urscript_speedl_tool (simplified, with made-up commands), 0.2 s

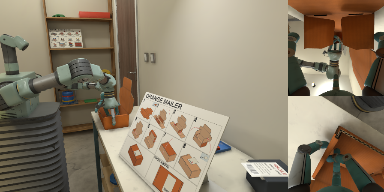R -191 417 1129, 9 99 -7, -30 10 95, 22, tips 0 -29 144, -24 -6 126, 0 3 138. L -241 358 1306, 27 34 -90, 78 47 41, 142, tips 0 99 135, 84 -50 137, -84 -48 138. Base. Camera 451, 0 23 97, 100 2 0

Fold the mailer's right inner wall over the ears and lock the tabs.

right: speedl(in_tool([-0.002, -0.002, -0.008, 0.00, 0.00, 0.00]), a=5)
right: rq_move(226)
right: set_thumb([0.000, 0.000, 0.000])
right: set_index([0.000, 0.000, 0.000])
right: set_middle([0.000, 0.000, 0.000])
left: speedl(in_tool([0.010, 0.006, -0.027, 0.00, 0.00, 0.00]), a=5)
left: rq_move(0)
left: set_thumb([0.000, 0.015, -0.011])
left: set_index([0.018, -0.007, -0.012])
left: set_middle([-0.016, -0.009, -0.012])
set_base([0.000, 0.000, 0.00])
